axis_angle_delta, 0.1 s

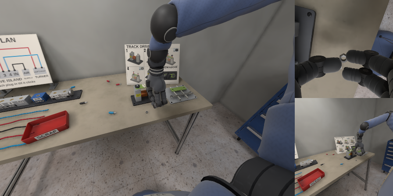R 508 -159 64, 0 0 -100, -97 -24 0, 3, tips 0 -15 159, 15 12 161, -15 8 158. Base. Head -14 40. Camera 136 -26 432, 74 -18 -64, -24 -97 0

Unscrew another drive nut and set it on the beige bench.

position: 0.0 0.0 -3.8; rotation: 0.03 -0.03 -1.00 9.9; gripper: 0.0; thumb: 0.0 0.4 -0.2; index: 0.0 -0.7 -0.4; middle: 0.0 0.0 0.0
base: 0.0 0.0 0.0
